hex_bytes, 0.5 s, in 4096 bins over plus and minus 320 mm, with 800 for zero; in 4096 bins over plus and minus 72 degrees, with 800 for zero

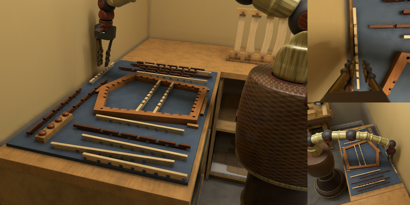R -228 452 1412, -9 100 1, 97 9 -23, 20. Base. Camera 537, 2 42 91, 100 -4 0

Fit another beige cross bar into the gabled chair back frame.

8147E57FE8037FE800D8E800800800
